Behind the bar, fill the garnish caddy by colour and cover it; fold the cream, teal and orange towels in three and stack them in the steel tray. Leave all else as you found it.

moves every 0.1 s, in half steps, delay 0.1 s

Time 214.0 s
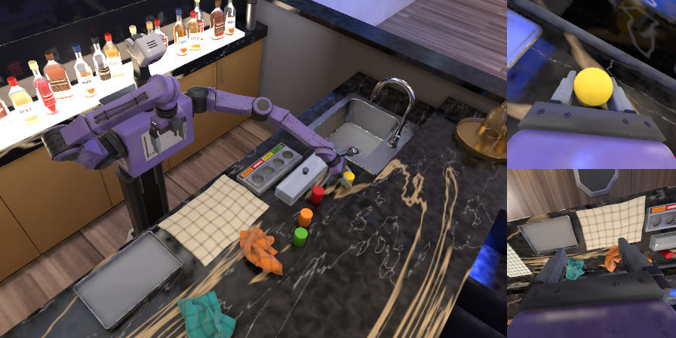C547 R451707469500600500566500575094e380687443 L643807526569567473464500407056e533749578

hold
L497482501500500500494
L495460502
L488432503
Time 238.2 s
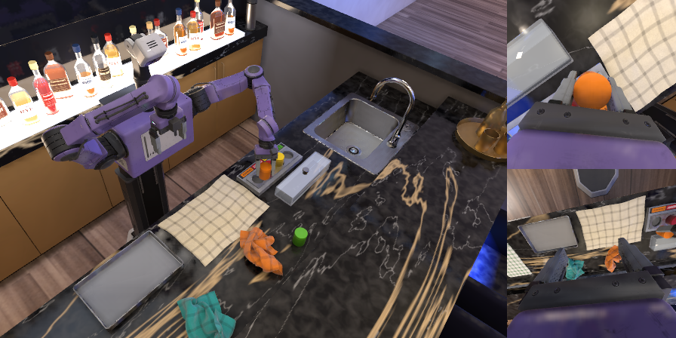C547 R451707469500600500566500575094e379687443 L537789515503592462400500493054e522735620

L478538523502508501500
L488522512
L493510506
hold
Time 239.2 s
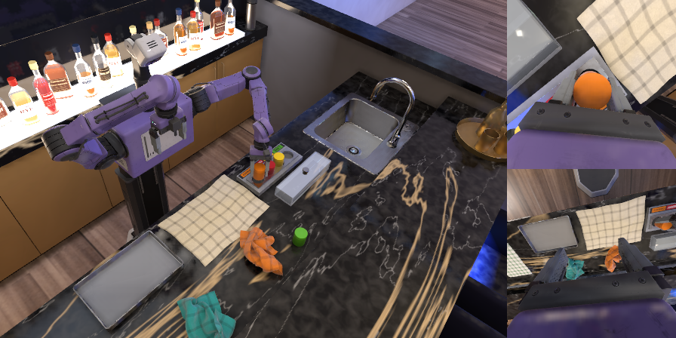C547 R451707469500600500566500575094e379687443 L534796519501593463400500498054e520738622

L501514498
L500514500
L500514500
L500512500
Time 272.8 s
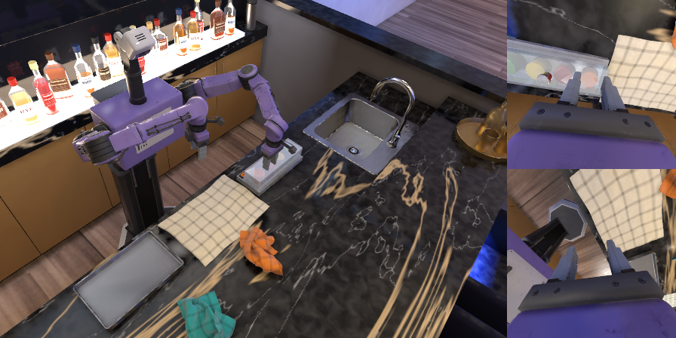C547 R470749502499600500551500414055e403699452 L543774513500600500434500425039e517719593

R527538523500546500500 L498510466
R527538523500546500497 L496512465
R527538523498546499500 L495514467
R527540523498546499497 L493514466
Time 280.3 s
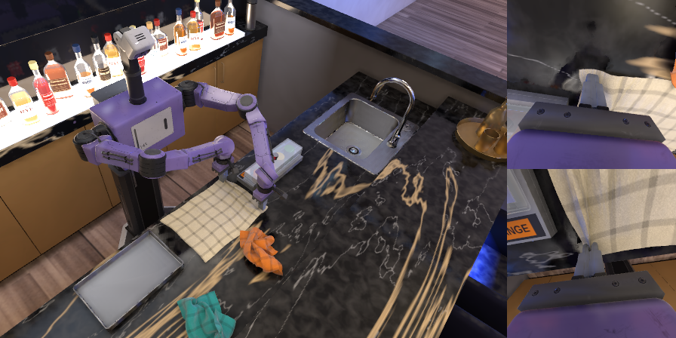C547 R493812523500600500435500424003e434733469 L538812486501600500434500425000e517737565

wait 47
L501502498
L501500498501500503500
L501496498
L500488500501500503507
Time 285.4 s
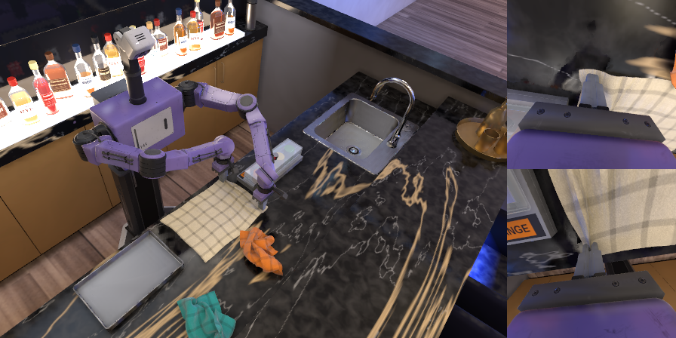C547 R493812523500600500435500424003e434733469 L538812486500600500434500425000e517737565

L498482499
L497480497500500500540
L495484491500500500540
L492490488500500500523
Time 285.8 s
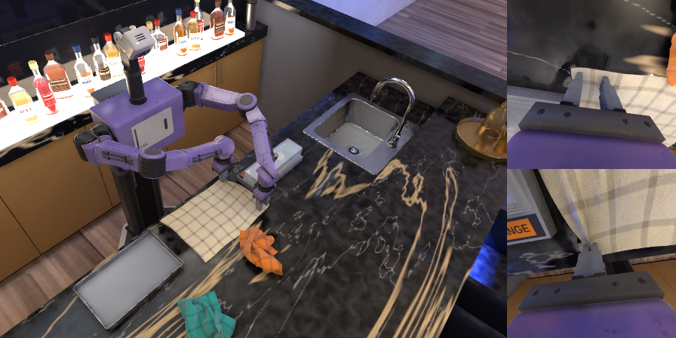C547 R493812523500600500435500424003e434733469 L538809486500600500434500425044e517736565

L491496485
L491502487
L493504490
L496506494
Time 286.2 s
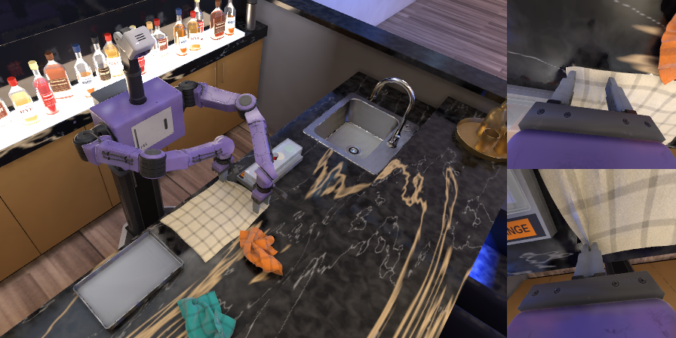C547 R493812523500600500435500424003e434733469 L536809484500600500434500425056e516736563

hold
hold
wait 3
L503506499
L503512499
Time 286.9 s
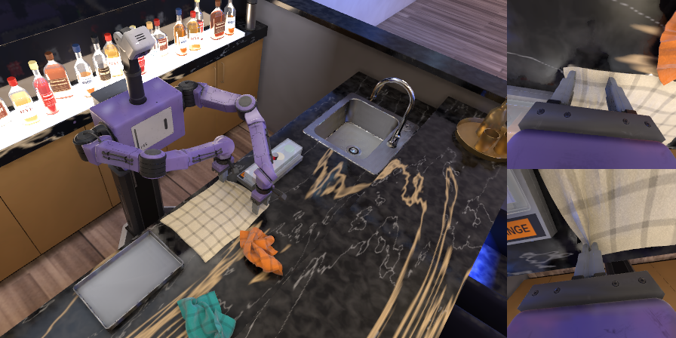C547 R493812523500600500435500424003e434733469 L536809483500600500434500425056e516736562

L500516500
L500516500
L500512500
hold
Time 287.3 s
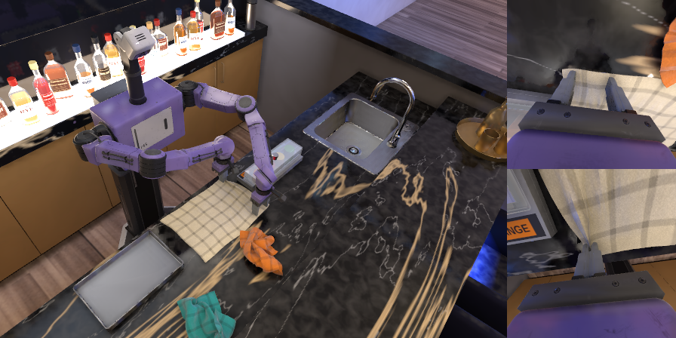C547 R493812523500600500435500424003e434733469 L536812483500600500434500425056e516738562

hold
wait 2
L500504500
L500508500
L500512500
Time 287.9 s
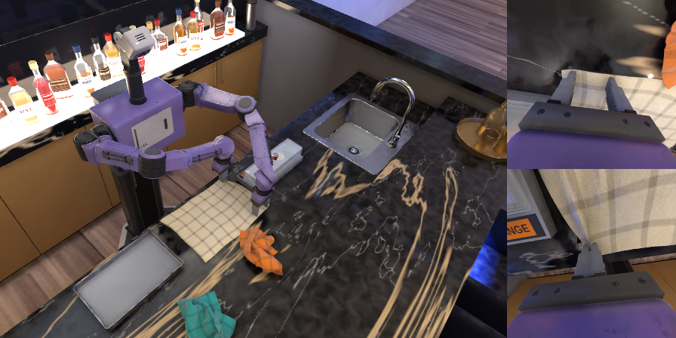C547 R493812523500600500435500424003e434733469 L536812483500600500434500425056e516738562

L500512500
hold
hold
L500510500
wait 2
L500510500499500502490
L500508500499500502490
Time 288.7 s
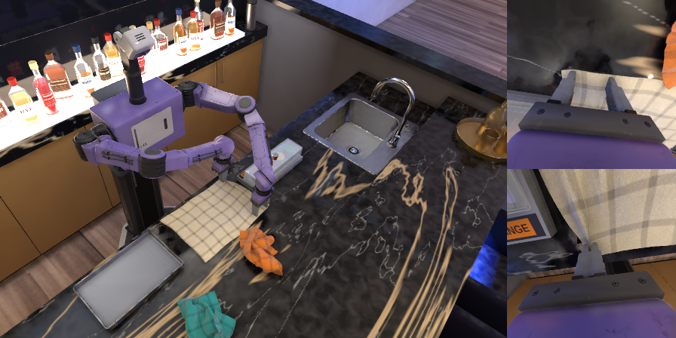C547 R493812523500600500435500424003e434733469 L536812483500600500434500425056e516738562

L500508500499500502490
L502510501502500501490
L502510501502500501490
hold
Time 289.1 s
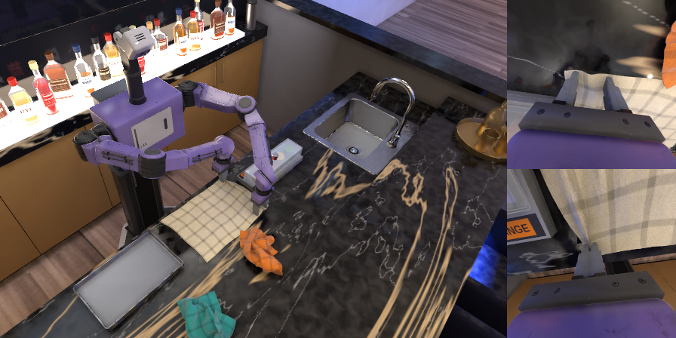C547 R493812523500600500435500424003e434733469 L536812483500600500434500424043e516738562

L500508500499500502497
hold
L500510500
hold
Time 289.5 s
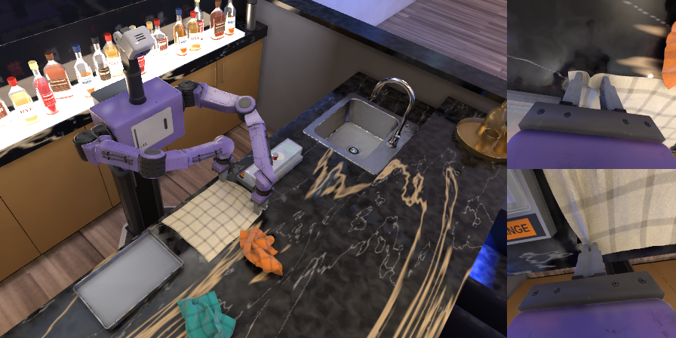C547 R493812523500600500435500424003e434733469 L536812483499600500435500424034e516738562

L500510500500500500490
L500510500502500501490
L500510500502500501490
L500508500502500501490
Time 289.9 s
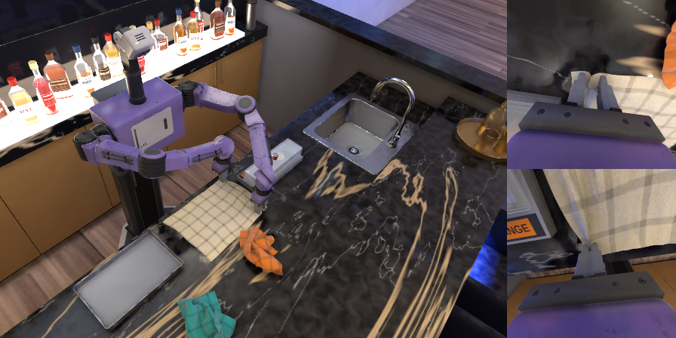C547 R493812523500600500435500424003e434733469 L536812483500600500435500424025e516738562

L502510501500500500492
L502510501499500502492
L502510501499500502495
hold
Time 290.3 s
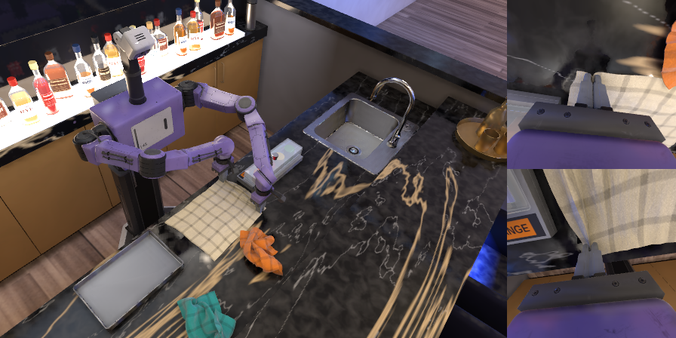C547 R493812523500600500435500424003e434733469 L536812483500600500435500424006e516738562

hold
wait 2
R499492497499500502500 L500494500
R498474495498500504500 L500476500499500502500
R495450491498500505500 L497450497497500503500
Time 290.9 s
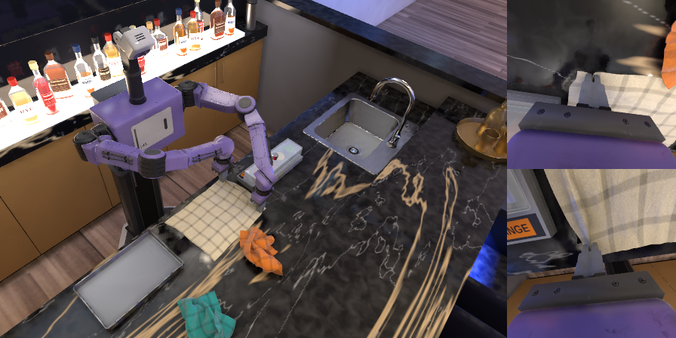C547 R493812523500600500435500424003e434733469 L536812483499600500435499424003e516738562

R491428487495500506500 L494428495494500504500
R487418485493500506500 L490416493494500504500
R483414484491500505500 L486414492493500506500
R482416481491500505500 L486418487491500505500
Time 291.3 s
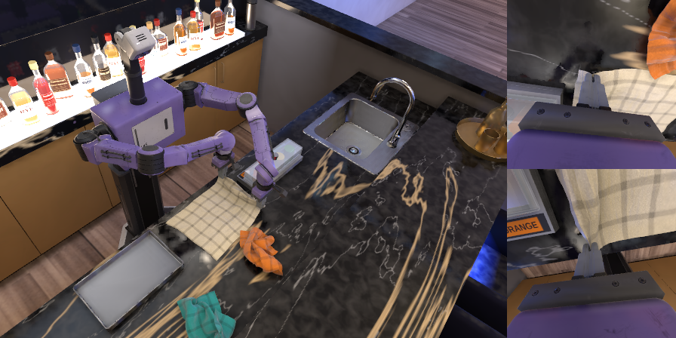C547 R492800521497600497435496424003e432725469 L535801482497600497435496424003e516732565

R481416478489498504500 L485420484489500504500
R478418475488498503500 L482424481487498501500
R477418474486496502500 L479424477487496501500
R475420473485496500500 L478426477485496500500
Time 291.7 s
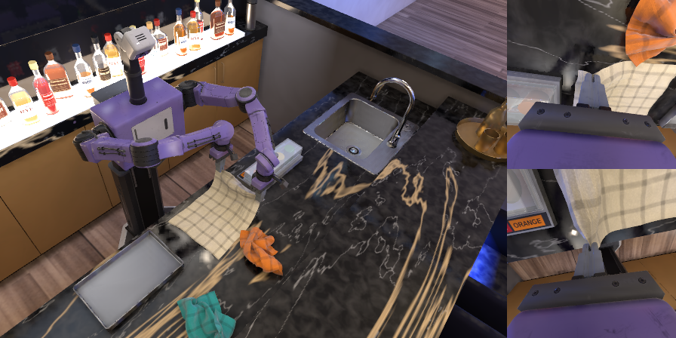C547 R489786517496599491435490424003e428715469 L532788480496599491435490425003e516727567

R474420471485496500500 L480428476485496500500
R472422470486496498500 L480428476486496498500
R473422468486494498500 L481428478486494496500
R473422468488494497500 L482428481489494495500
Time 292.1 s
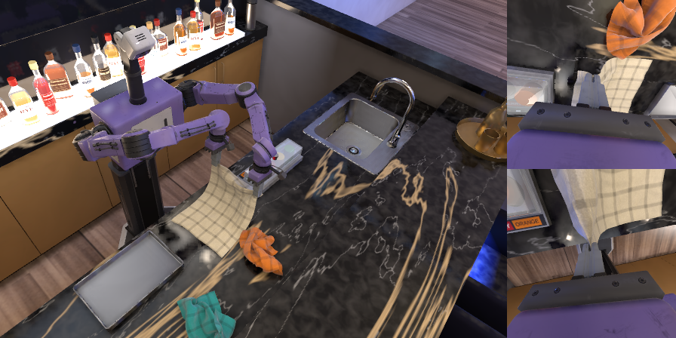C547 R484773512497598483437484424003e422706468 L529775476497598482437484424003e515722568

R471424467491492496500 L485426484491492496500
R472424465493490497500 L486428487493490497500
R473426463495488498500 L488428488495488498500
R474426462494486499500 L488428488495486498500
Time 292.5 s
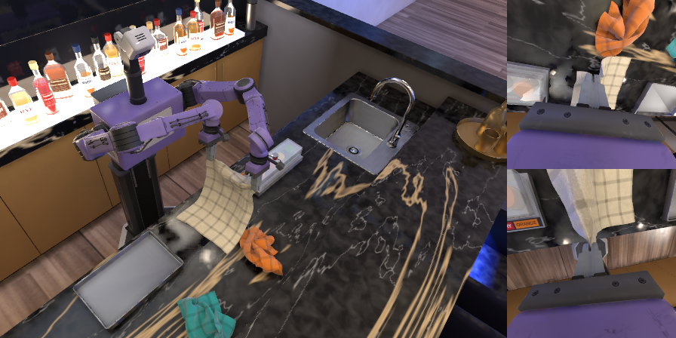C547 R480762508500597478440482422003e416700466 L527764473500597477440482422003e513719568

R472426461494484499500 L488428488495484498500
R470428460494482499500 L490428489494482499500
R471428458494480499500 L489430491494480499500
R470430455493478501500 L490432493493476501500
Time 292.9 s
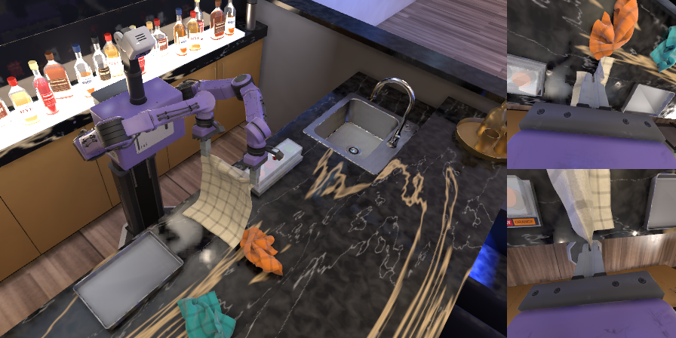C547 R476749501503597475447480418002e407693464 L525752471503597474446480418003e511713567

R469432453493476501500 L492432494493474501500
R468436450492474503500 L493436497493472501500
R470440451493474501500 L496438500493474501500
R479458464493480501500 L496458500496480500500
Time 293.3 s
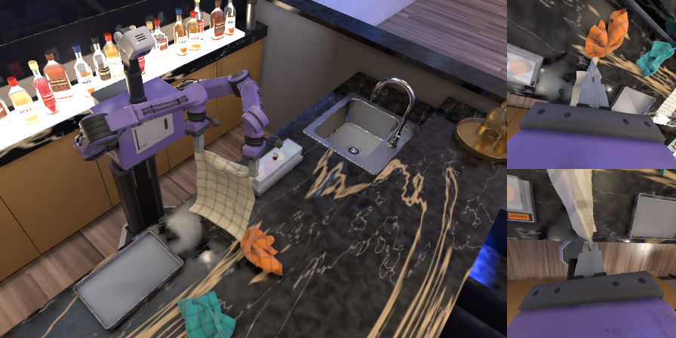C547 R470737492507596471460476411002e395688461 L523740470507595471461476411003e507708567

hold
hold
hold
R502500501
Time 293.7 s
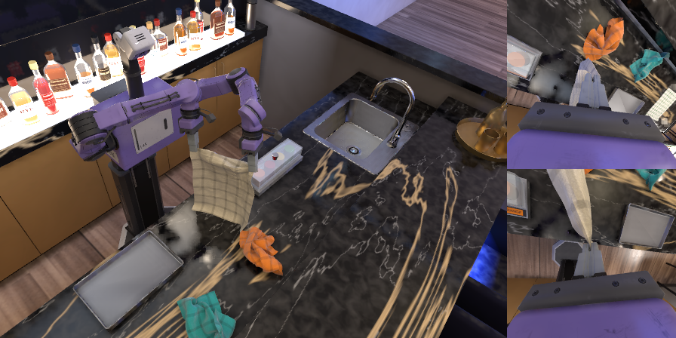C547 R468732489509595470466474409002e392687461 L522736470509595470467475409003e507706567

hold
hold
hold
R493484481499488502500 L499482502497490501500
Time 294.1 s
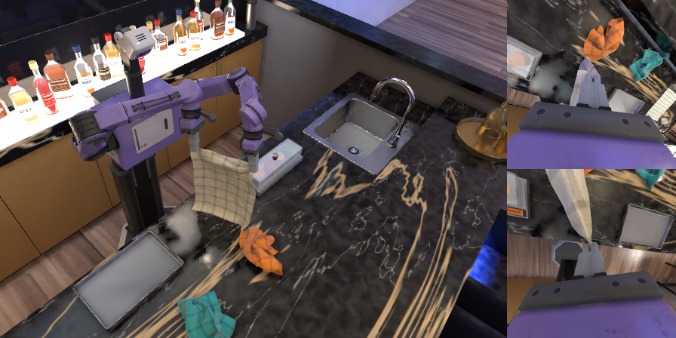C547 R468732489509595470466474409002e392687461 L523736470509595470467475409003e507706567

R489468462497478503500 L499466506495478502500
R484454444495470502500 L500454509493470501500
R483454440494468499500 L498454510496466500500
R485456441494466499500 L498458510496466500500
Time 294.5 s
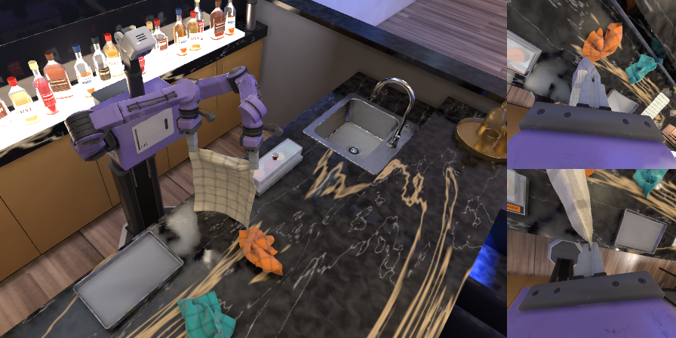C547 R467727483511594469477472407002e386686458 L523731471512594469477472407003e505704568

R492462441493466501500 L498462510496466500500
R498466442493466501500 L502468510495466502500
R501472444495468502500 L502470510493468501500
R503476444493468501500 L502476510493468501500
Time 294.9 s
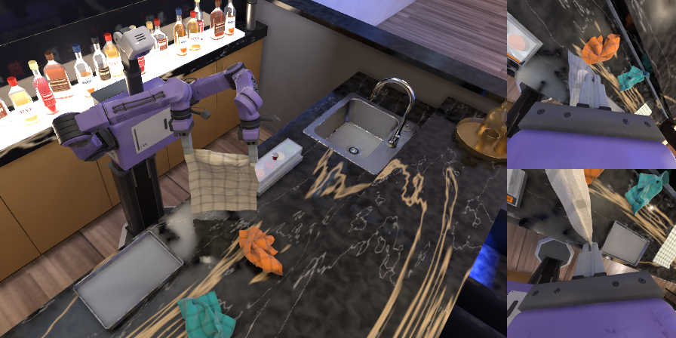C547 R465722474517594469494469405002e381686456 L523725473517594469494470405003e504701568

R503480444493468501500 L500478509494468499500
R506484443493468501500 L499484506494466499500
R510486443493466501500 L500486504493466501500
R516488441494466499500 L503490503493466501500
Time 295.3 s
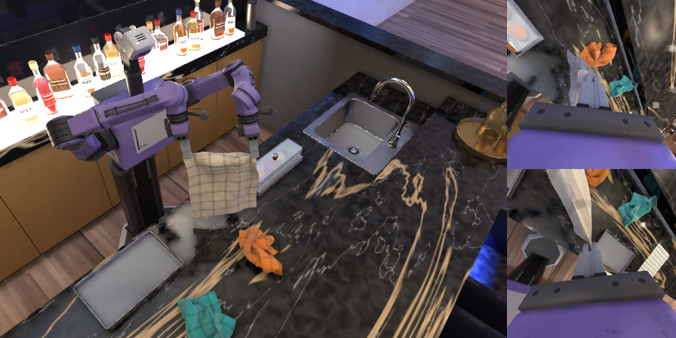C547 R466718465522592469512466407002e377687453 L523721474523592469512466407003e503699569

R521490439492466499500 L503490503493468501500
R524492436492468499500 L503492503494468499500
R526492437491468500500 L500492504492468499500
R530492439491468500500 L502494505491468500500
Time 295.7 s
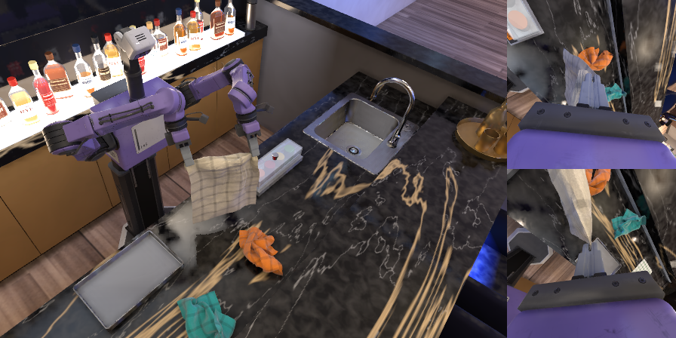C547 R469716453529591470531462413002e376690450 L523719475529591470531462413003e501698570

R532494444488468501500 L500494504488468501500
R535498448486470502500 L502496505488470503500
R537498453485470504500 L500496504485470504500
R538498456485470504500 L499498506485470504500
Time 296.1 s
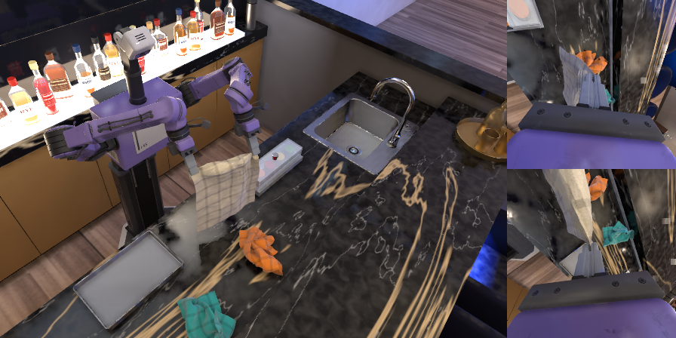C547 R474715445533590470545458421002e377692448 L523719475533590470545457421003e501697571

R538498460485470504500 L497498507485470504500
R536498464485472504500 L496500509487472505500
R533500467486476502500 L496498509487476505500
R527500475488480503500 L496500509489482504500
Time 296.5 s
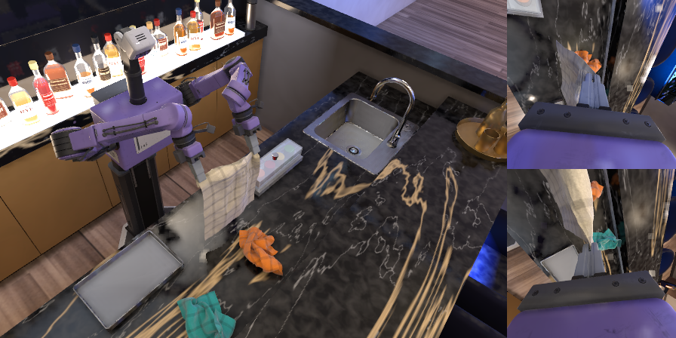C547 R481715437536588468560453436002e383693448 L523718477536588469560452436003e503698574

R520498480490486502500 L498498505492486503500
R511498490 L498500504495492502500
hold
hold
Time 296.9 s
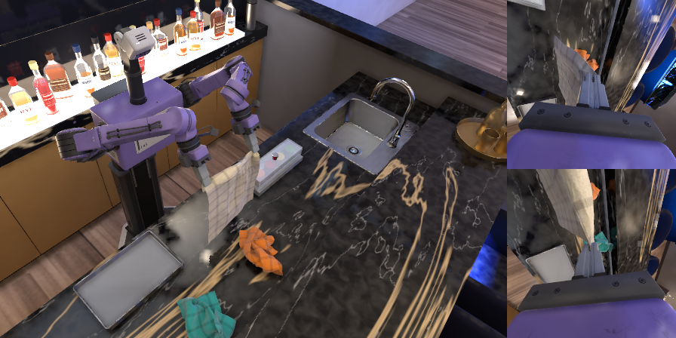C547 R485715434537587467566450443002e384693449 L523718477537587467565450443003e503698575

hold
hold
hold
hold
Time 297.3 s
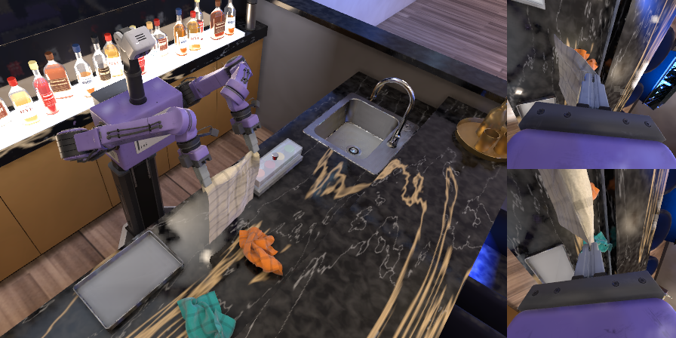C547 R485715434537587467566450443002e384693449 L523718477537587467565450443003e503698575

hold
hold
hold
hold
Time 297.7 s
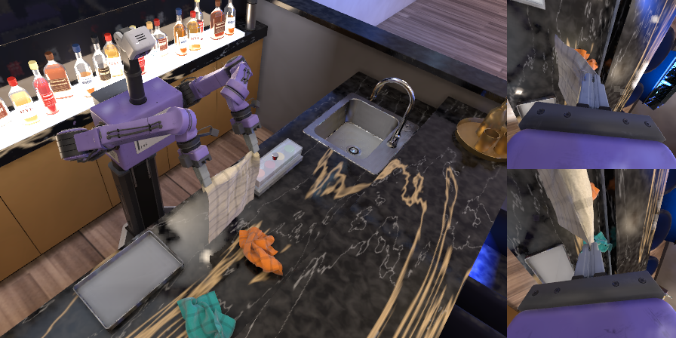C547 R485715434537587467565450443002e384693449 L523718477537587467565450443003e503698575

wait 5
R492500507502500501500 L490502508501500503500
R481502518505500504500 L481504518504500506500
R467502529509500509500 L467508529507500508500
R457502537510498511500 L457510537510500511500
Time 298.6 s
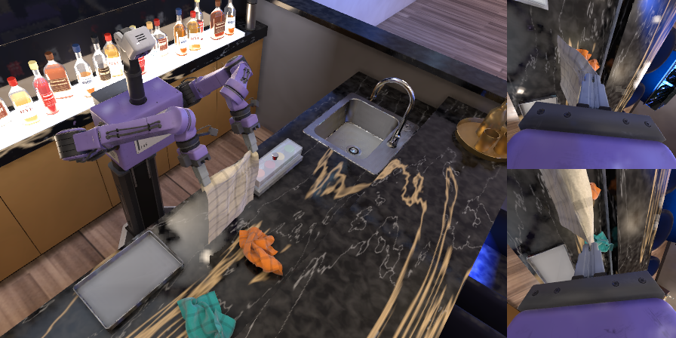C547 R482715436535588468566453442002e383693448 L520719480535588468566453442003e503698576

R451500541511498514500 L451512541512498512500
R450502543511500514500 L450512543513498515500
R450502543513500515500 L450512543513500515500
R452504544513500515500 L452512544513500515500
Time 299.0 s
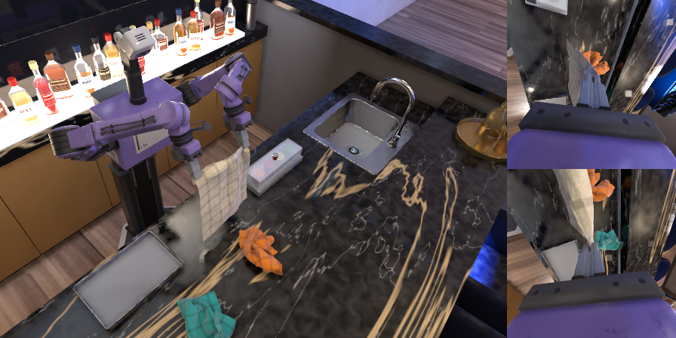C547 R475715442530592474569460440002e380692449 L513721486530592474570460440003e503697579

R452502544514500513500 L452512544511500514500
R452502544512500512500 L452512544512500512500
R450502543512500512500 L450512543512500512500
R451502541509500513500 L450512543512500512500
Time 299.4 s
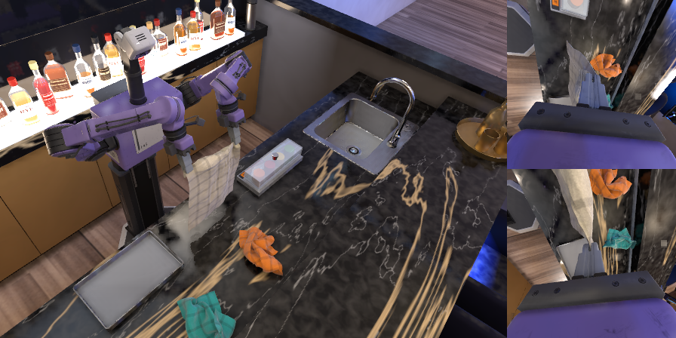C547 R467716449523595480572469437002e376691449 L505723493523595480572470438003e504696583

R451502541509500513500 L451512541510500511500
R452504542510500511500 L452514542510500511500
R452504544510500511500 L452512544510500511500
R452504544510500511500 L452512544509500513500
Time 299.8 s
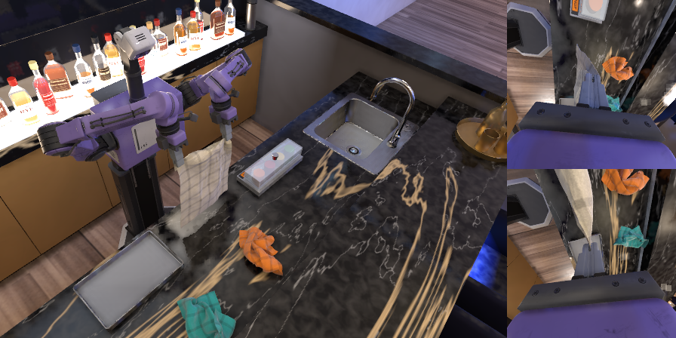C547 R459716456517597486574478436002e372690450 L497725500517598486574478436003e504696586

R450504543509500513500 L450510543510500511500
R450504543512500512500 L452510544510500511500
R450506543512500512500 L452508544512500512500
R450506543510500511500 L452508544512500512500
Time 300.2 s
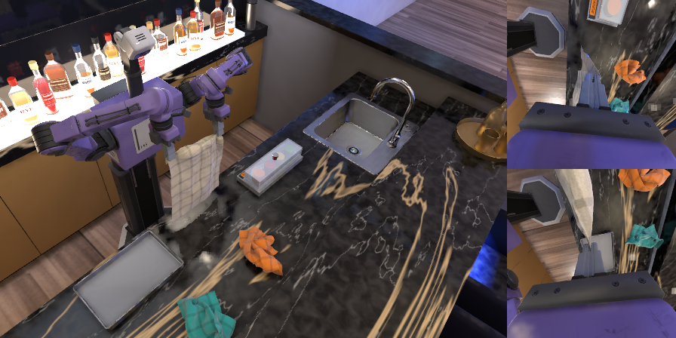C547 R450717463510599491575486435003e368690450 L488727507510599491575486435003e504696589

R450508543510500511500 L451510541510500511500
R452508542508500510500 L452510542508500510500
R452512542508500510500 L452512544508500510500
R452514542507500510500 L452514542508500510500
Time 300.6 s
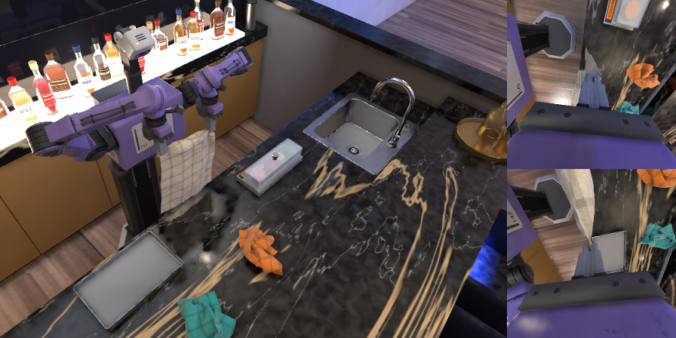C547 R442719470505600497575494434003e364690449 L480728514504600496575494435003e505697592

R453518540506500507500 L455520541
R457522537504500506500 L457526537505500504500
R464530532 L463534534
R470540528 L468540527
